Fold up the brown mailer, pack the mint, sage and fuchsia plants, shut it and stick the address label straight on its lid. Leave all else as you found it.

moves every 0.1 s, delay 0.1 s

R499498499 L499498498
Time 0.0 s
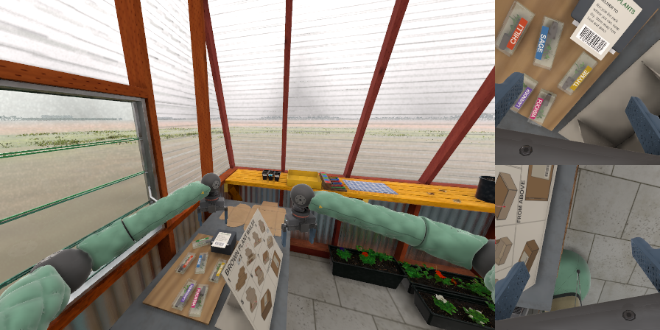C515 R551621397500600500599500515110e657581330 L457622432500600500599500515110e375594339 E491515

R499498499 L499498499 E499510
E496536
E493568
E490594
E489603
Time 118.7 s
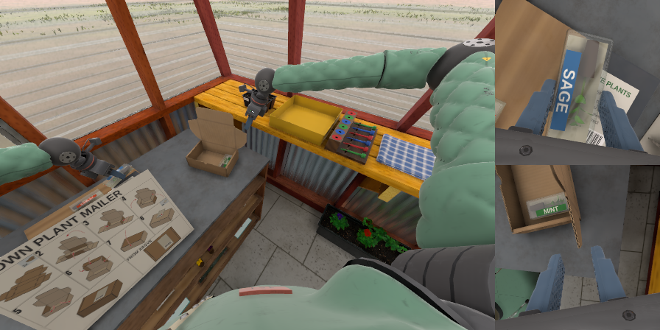C547 R500611419469595509535502594030e631533363 L365638370511594532595500469047e304547241 E487547

L556500527e514495564
L556501528500501500500e516495563
L556502528e520497564
L555503526e523501562
L556502527501501500500e526502561
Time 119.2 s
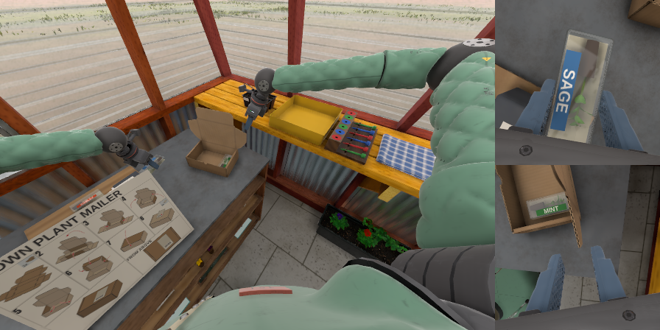C547 R500611419469595509535502594030e631533363 L395640385511594532595500468047e312544272 E487547

L556503527e529502560
L556503527e532503559
L556503527500501500500e535503558
L556504527e539506557
L554503527501501500500e541507553
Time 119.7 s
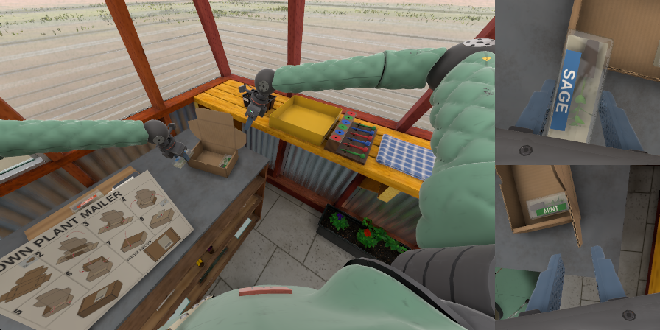C547 R500612419469595509535502594030e631533362 L425643399511594532594500466047e327546302 E487547

L554505527e541510549
L554503530501502500500e545510548
L549509528e546514545
L531524519e533521531
Re495502504 L512534511e520525517
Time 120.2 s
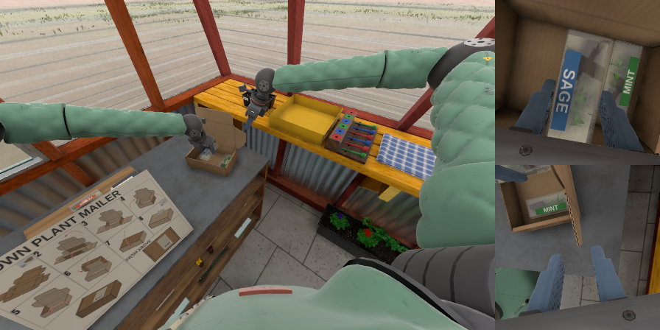C547 R500612418469594510535502594030e630533362 L453649415511594532593501464047e351550328 E487547

L500543503e513531510
L498537501e510527507
L499526499e509521506
L499515498
L500504498
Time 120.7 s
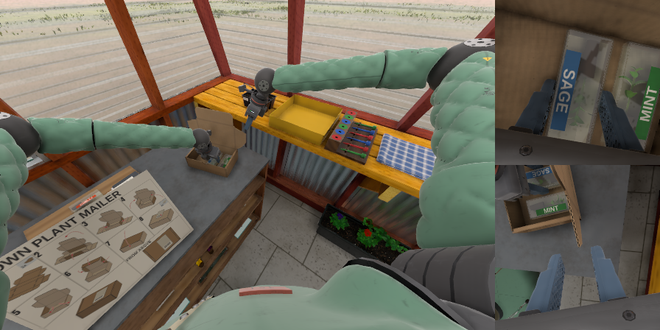C547 R500611418469595509535502594030e630533362 L454666417512594532593500464047e355559331 E487547

hold
L499499499
hold
L499499499500500500507
hold
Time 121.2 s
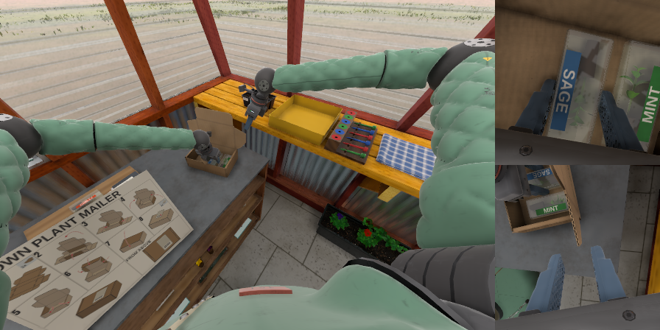C547 R500611418469595509535502594030e630533362 L454667417512594532593500464050e355560331 E487547

hold
hold
L499494499
L498477497
L496458494e494481496
